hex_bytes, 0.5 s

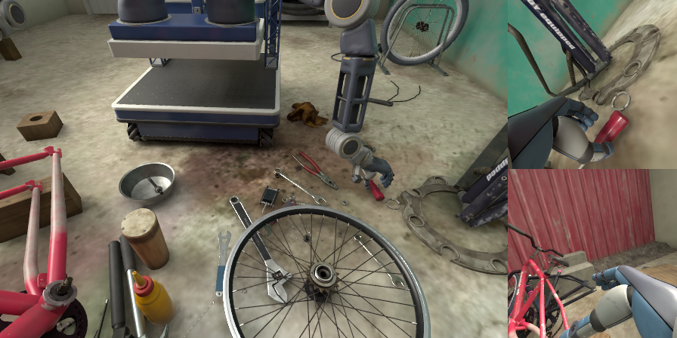R -644 186 571, 56 41 -72, -74 -15 -66, 81, tips 13 -10 103, 18 89 104, 3 90 105, -11 90 102. L 384 566 548, 21 98 1, -98 21 -5, 38, tips 13 -14 105, 18 -65 106, 4 -65 105, -10 -65 102. Camera 598, 0 67 74, 100 1 0

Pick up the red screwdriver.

8008007FF8008008000008008008008008008008008008008008008007FB82D8A68008008008E67FE7D87FF800827800800820800800821800
